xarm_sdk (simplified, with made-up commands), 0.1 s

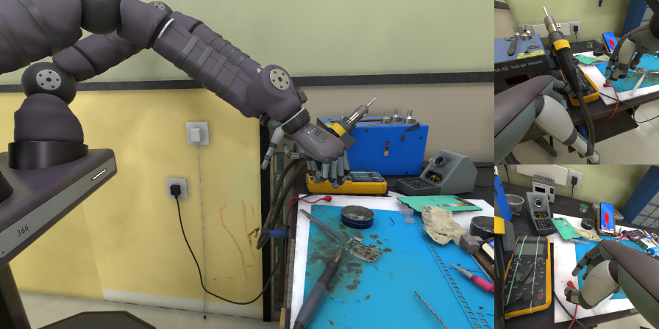R 734 59 223, 15 27 -95, 79 -61 -5, 13, tips 16 21 139, 15 63 141, 6 35 80, -9 32 70, -22 32 62. L 665 198 213, -8 -54 -84, -99 17 -2, 81, tips 15 25 137, 15 -109 141, 7 -35 80, -9 -32 70, -22 -31 62. Camera 555 -568 477, 0 95 -32, 100 -1 -3
right.set_servo_cartesian([733.6, 58.6, 222.7, -177.1, -17.8, 51.4])
right.set_gripper_position(95)
right.move_thumb(15.6, 21.1, 139.1)
right.move_index(15.2, 62.6, 140.9)
right.move_middle(6.4, 35.2, 79.8)
right.move_ring(-9.2, 32.5, 70.3)
right.move_little(-21.9, 31.8, 62.5)
left.set_servo_cartesian([665.0, 198.3, 213.5, -178.7, -32.9, -100.5])
left.set_gripper_position(606)
left.move_thumb(15.1, 24.7, 137.3)
left.move_index(15.1, -108.9, 141.3)
left.move_middle(6.6, -34.6, 79.9)
left.move_ring(-8.7, -31.9, 70.4)
left.move_little(-21.9, -31.4, 62.5)

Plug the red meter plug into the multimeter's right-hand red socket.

right.set_servo_cartesian([734.1, 58.5, 218.4, -177.2, -17.8, 51.5])
right.set_gripper_position(96)
right.move_thumb(15.6, 20.7, 139.2)
right.move_index(15.2, 63.0, 140.9)
right.move_middle(6.4, 35.3, 79.7)
right.move_ring(-9.2, 32.5, 70.4)
right.move_little(-22.0, 31.9, 62.5)
left.set_servo_cartesian([663.9, 198.1, 210.1, -179.9, -32.9, -99.9])
left.set_gripper_position(609)
left.move_thumb(15.0, 24.4, 137.4)
left.move_index(12.8, -110.2, 140.4)
left.move_middle(6.6, -34.6, 79.8)
left.move_ring(-8.7, -31.9, 70.3)
left.move_little(-21.9, -31.4, 62.4)
